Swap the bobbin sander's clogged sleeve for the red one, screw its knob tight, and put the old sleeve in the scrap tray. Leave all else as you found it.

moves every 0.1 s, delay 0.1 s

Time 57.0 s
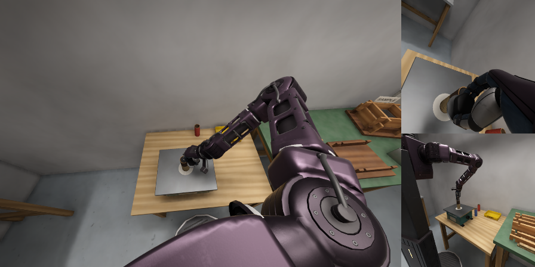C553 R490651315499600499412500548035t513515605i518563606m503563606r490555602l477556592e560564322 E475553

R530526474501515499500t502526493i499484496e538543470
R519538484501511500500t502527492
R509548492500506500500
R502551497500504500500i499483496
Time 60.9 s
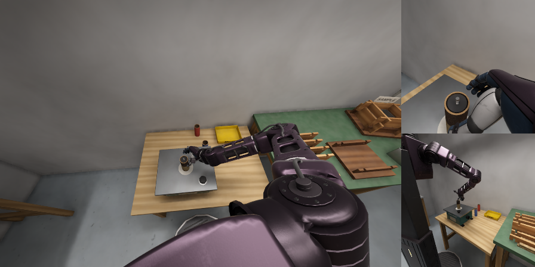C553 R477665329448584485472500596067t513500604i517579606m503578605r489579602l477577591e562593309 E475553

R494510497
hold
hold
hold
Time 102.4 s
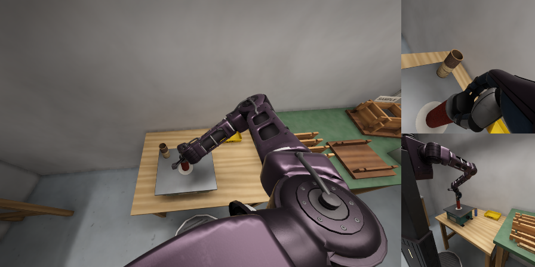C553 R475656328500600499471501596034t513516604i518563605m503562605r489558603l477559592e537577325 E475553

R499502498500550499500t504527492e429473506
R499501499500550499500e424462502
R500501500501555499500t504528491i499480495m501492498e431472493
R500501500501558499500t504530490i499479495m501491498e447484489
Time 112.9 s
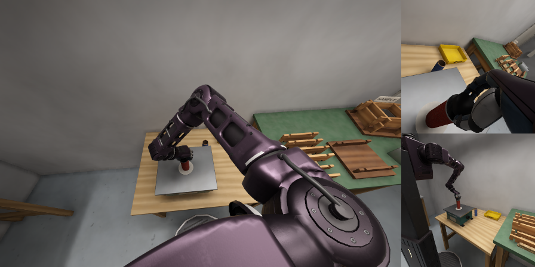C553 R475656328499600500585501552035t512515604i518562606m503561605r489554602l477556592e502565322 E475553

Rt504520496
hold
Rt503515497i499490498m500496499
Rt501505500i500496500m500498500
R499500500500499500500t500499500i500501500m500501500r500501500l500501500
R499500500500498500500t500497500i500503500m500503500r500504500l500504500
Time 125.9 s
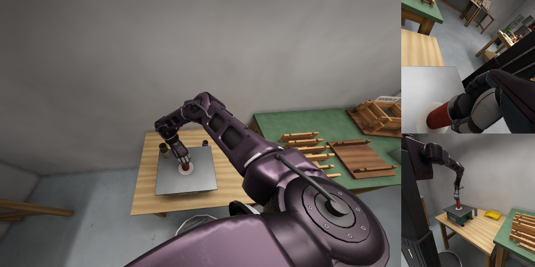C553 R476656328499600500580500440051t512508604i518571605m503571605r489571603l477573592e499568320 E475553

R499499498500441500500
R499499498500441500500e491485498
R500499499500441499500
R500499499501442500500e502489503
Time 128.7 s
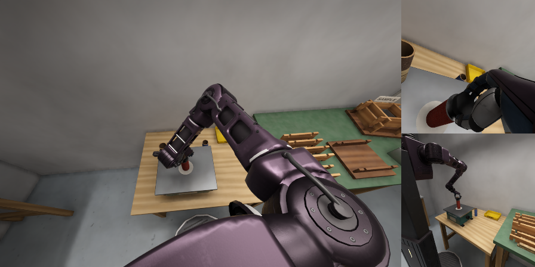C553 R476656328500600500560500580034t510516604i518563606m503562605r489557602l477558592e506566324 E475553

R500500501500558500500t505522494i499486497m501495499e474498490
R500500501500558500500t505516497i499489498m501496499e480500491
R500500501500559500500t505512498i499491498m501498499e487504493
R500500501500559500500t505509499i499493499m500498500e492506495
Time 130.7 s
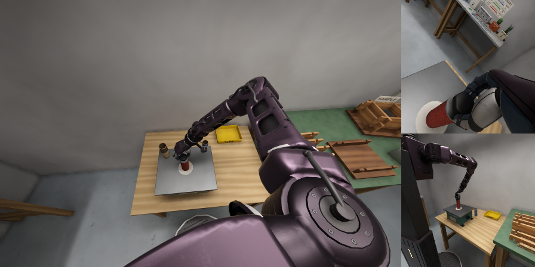C553 R474656328500600500400500491035t512515604i518563606m504562605r489556602l477558592e537560328 E475553

R499499498500560500500i499487497e499500500
R500500498500559499500e512523496
R500500498500558499500t504520496i499490498m500498500e519542491
R500500498500558499500t505519496e514550488
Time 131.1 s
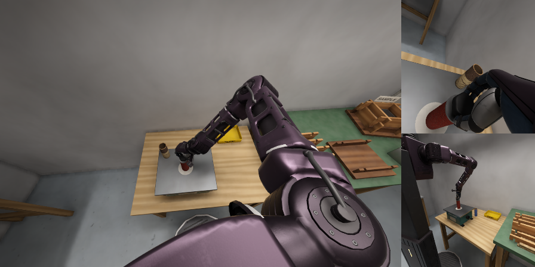C553 R474657328499600500424500565035t511514604i518562605m503561605r489556602l477558592e539566327 E475553

R500500498500559499500
R500500498500558499500t505518497i499490498e474529493
R498501497500556499500e444494503
R498501498500554499500i499489498m500497499e422467505
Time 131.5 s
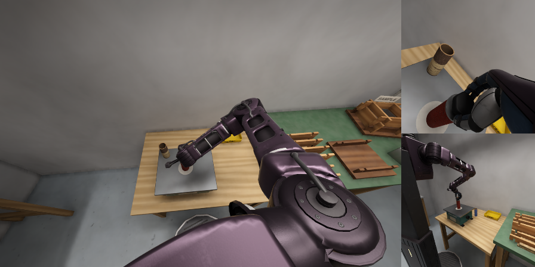C553 R475657328499600499492501600035t512516604i517564606m503562605r489556602l477558592e530576325 E475553

R499500500501555499500i499487498m500495499e421462499
R499500500501558498500i500486497e435475491
R499500500501559498500t504518496e454489488
R499500500500556499500e468496489
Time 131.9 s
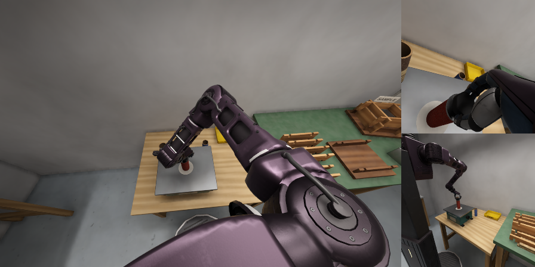C553 R476657328500600500564500577035t512515605i518563606m503562605r489556602l477558592e506566324 E475553

R499500500500537500500
Ri499488498
hold
hold
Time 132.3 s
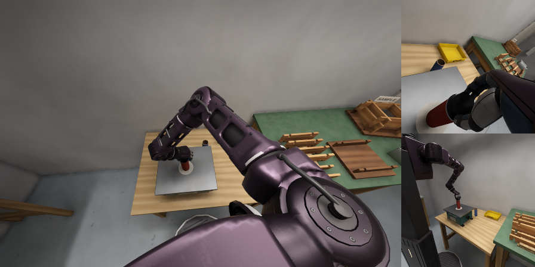C553 R475657328499600500585501553035t512516604i518563606m503562605r489556602l477558592e501566322 E475553

Rt502509499i500494499m500498500
R500499501t499500500i500499500m500499500
R500499501500498500500t500498500i500502500m500502500r500502500l500502500
R499500500500495500500t500496500i500504500m500504500r500505500l500505500
R499500499500486500500t501493500i500509500m500509500r500514500l500515500e497494500
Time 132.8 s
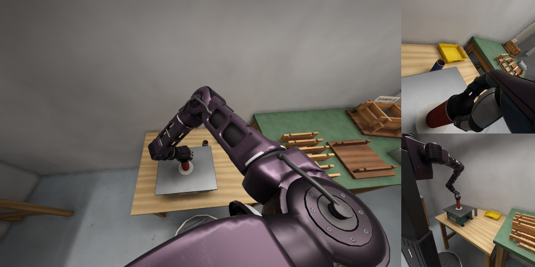C553 R475657328499600500584501554039t511513605i518565606m503563606r489557602l477559592e502566322 E475553

R500500499501476500500t502493500i500506500r500511500l500513500
R501499499501461499500t501497500i500503500m501504500r500509500e508490505
R501499498500449499500e526500510
R500499499500442500500i500499500e537504512
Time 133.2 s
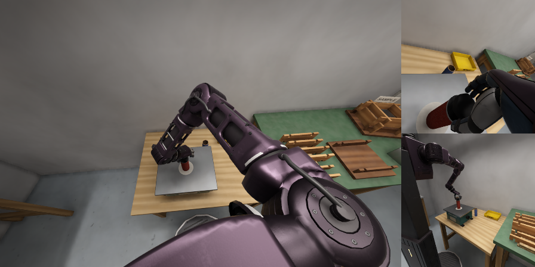C553 R476657328500600500557500582052t513507605i518571606m503571606r489570602l477572592e505563324 E475553

R500500499500441501500t500501500e546505512
R500500499500441501500e555507510
R500500498500441501500e564509507
R500500499500441501500e567510502
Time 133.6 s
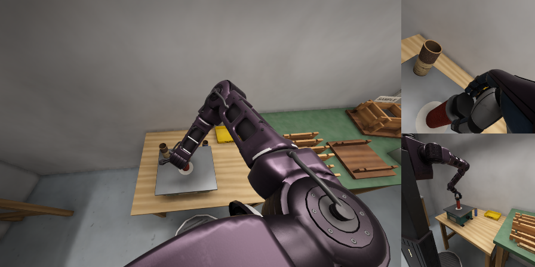C553 R475657328500600499480501598050t513508605i518571606m504571606r489571602l477573592e525566328 E475553

R500499499500441501500e557503499
R500499500501440501500
R499499500501440501500
R499499500500442500500
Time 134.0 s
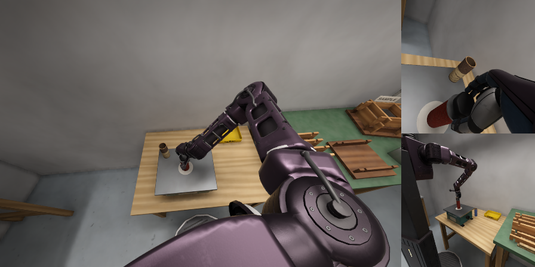C553 R475656328500600500415500553050t513508605i518571606m504571606r489571602l477573592e540563328 E475553

R499499501500442500500
R500499501499441500500
R500499500499441500500e481504501
R499499499499440500500e484516498
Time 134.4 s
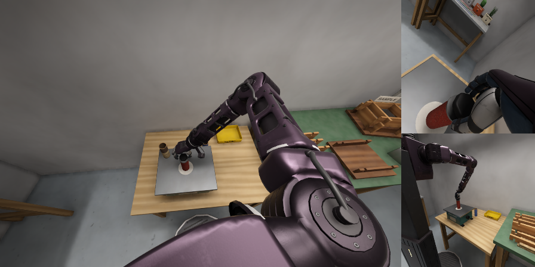C553 R475656328500600500403500475050t513508605i518571606m504571606r489571602l477573592e535560328 E475553

R500500499500441500500e484528496
R501500501501442499500
R501501500501442499500
R498500499500442499500
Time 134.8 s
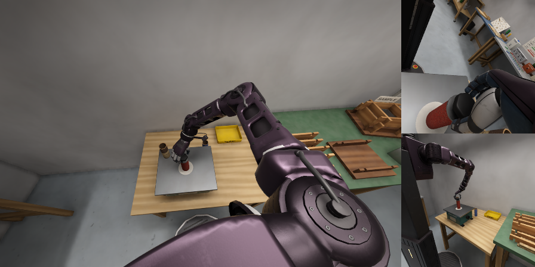C553 R475657328499600500452500412050t513508605i518571606m504571606r489571602l477573592e524569327 E475553

R497499498500442500500
R498499498500441500500
R499499499500442500500
R498499499501442499500e460495487
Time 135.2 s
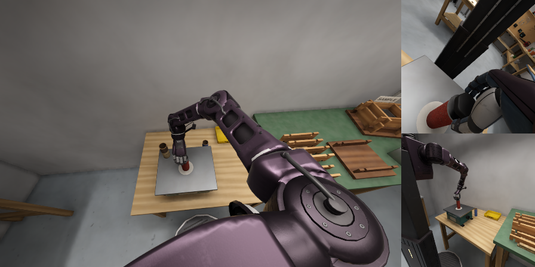C553 R476657328499600500530500405050t513508605i518571606m504571606r489571602l477573592e508572323 E475553

R498499499501441500500
R498499498501441500500e470484491
R499500498500440500500
R499499498500441499500
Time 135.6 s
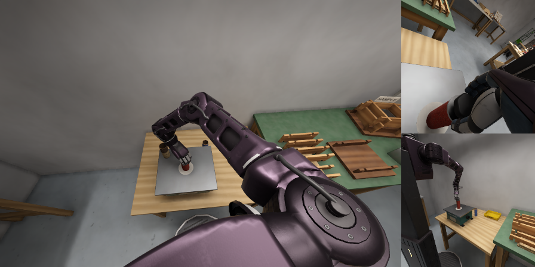C553 R476657328499600500589500455050t513508605i518571606m504571606r489571602l477573592e496566319 E475553

R499499498500441499500e492485498
R499499499501441500500e500487502
R500500499500445501500e504488504
R500500499500464500500
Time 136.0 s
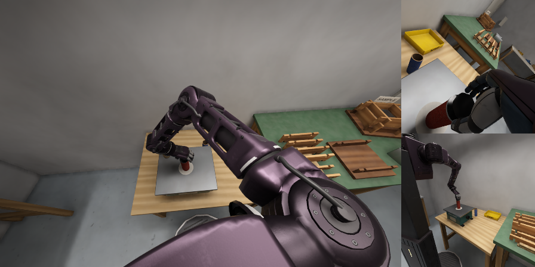C553 R476657328500600500594500534050t513508605i518571606m504571606r489571602l477573592e495561319 E475553

R499499498500485500500
hold
hold
R500500499
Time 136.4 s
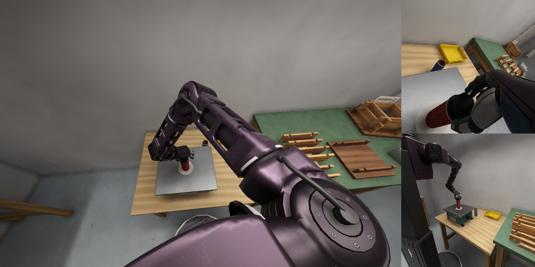C553 R475657328500600499584500554050t513508605i518571606m504571606r489571602l477573592e495560319 E475553

Rt500511500i500490500m500488500r500488500l500489500
hold
R500500499501501500500t500510500i500490500m500494500r500495500l500491499
Rt500501499i500498499m500499499r500494500l500496499
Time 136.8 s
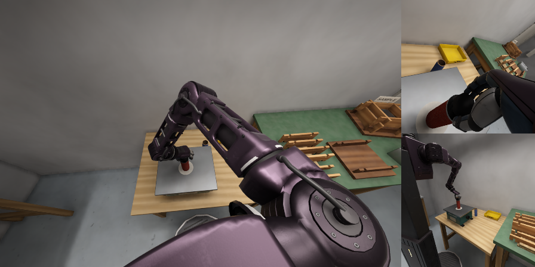C553 R475657328500600500584500554037t513513605i518564606m503562606r489561602l477563592e495560319 E475553

R500500499500503500500t501515497i500492498m500495498r500496500l500496500
R499500499500506500500t503528492i499485496m500491497
R499500499500514500500t504537486i499480494m500489496
R500499499500525500500t504533489i499482495m500490497
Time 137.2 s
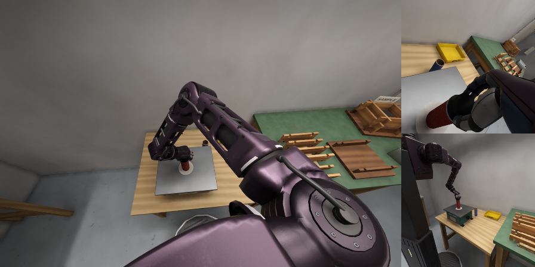C553 R475657328500600500587500549035t512515604i518563605m503562605r489557602l477558592e495561319 E475553

R500499499500537500500t503526493i500484496r500498500l500499500
R501500499500549500500t503525493
R501500499500555500500t504527492i499483496e505516500
R501500499500559500500t504528491i499482496e504511500
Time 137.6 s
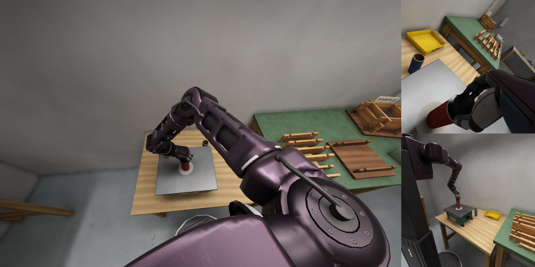C553 R475657328500600500600500497034t512515604i519562605m503562605r489555602l477557592e497567319 E475553

R500500499500559500500t504530490m501489497
R500500499500558500500t504528491i499483496m501490497e515508504
R500500499500559500500t504526493i498483496
R500500499500559500500t504524493i498484496m500490497
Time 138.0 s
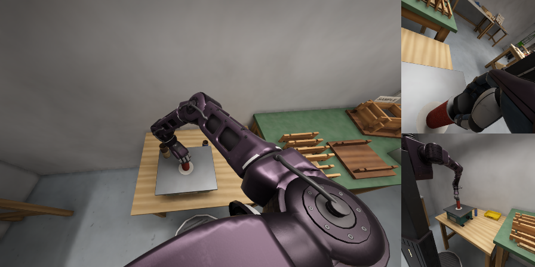C553 R475657328500600500559500419034t511516604i518563606m503562606r489555602l477557592e502570321 E475553

R500500499500556500500t504523494i499485496e540505512
R500500499500550500500t504522495i499485497m500491498
R499500499500543500500t509521495i498486497
R499500499500536500500t510521495i498487497
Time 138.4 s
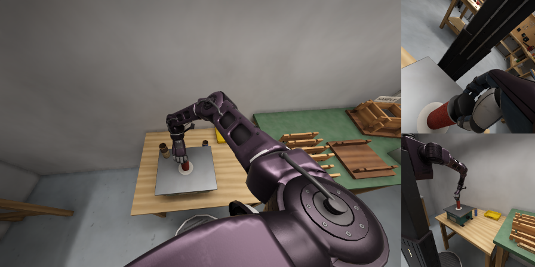C553 R475657328500600499500499400034t509516604i519562606m503563606r489555602l477557592e515571325 E475553

R499500499501526500500
Re515501502
Rt513522495i497486497
hold
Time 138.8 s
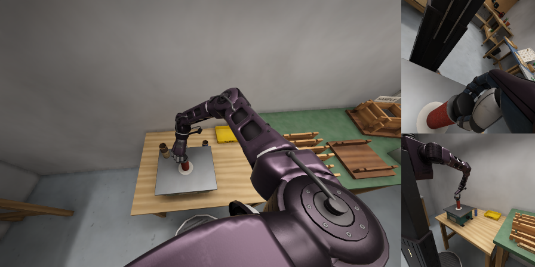C553 R475657328500600500472500404034t507516604i519562606m503562606r489555602l477557592e522571326 E475553

R500500500500501500500
Rt513521495
hold
R500500499500502500500t514520495i498486497
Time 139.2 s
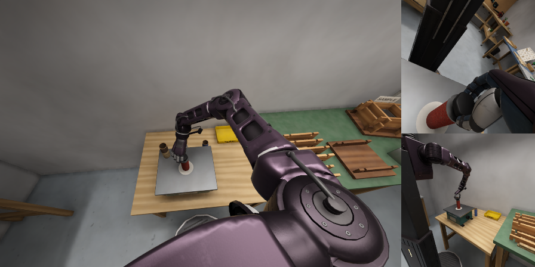C553 R475657328500600500472500404034t508516604i518563606m503562606r489555602l477557592e522571326 E475553

R500500499500511500500t514520495
R500500499501520500500t514520495
R501500499501517500500m500493498
R503500498500509500500
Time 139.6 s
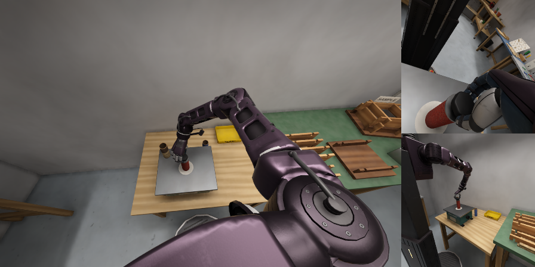C553 R475657328500600500456500410033t509516604i517563606m503560605r489555602l477557592e527570327 E475553

hold
R503500498
hold
Rt507510499i499493499m500497499
Rt500499500i500499500m500499500
Rt500498500i500502500m500502500r500502500l500502500
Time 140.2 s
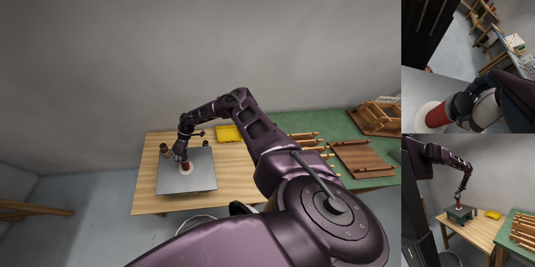C553 R475657328500600500454500411034t508516604i517563606m503560605r489555602l477557592e528570327 E475553

Rt501496500i500504500m500504500r500505500l500505500
R501500499500501500500t502491500i500510500m501511500r500512500l500515500
Rt503482500i500520499m501521499r500519501l499520498
R499497498501513500500t503486500i500513499r500516501l500516498
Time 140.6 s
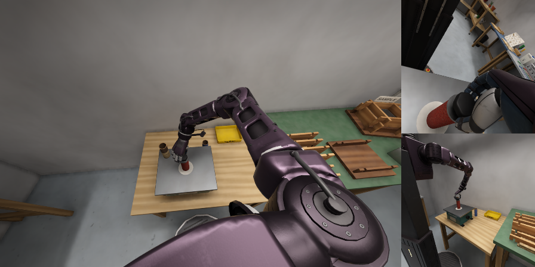C553 R475657328500600499453499412049t509509604i517572606m503569606r489563602l476568592e527570327 E475553

R499492498501534500500i500505499m500509499r500514499l501508498
R500487499500552500500t502498500m501500500
R501485498500559500500t501500500m500498500l500502499
R500487498500550500500
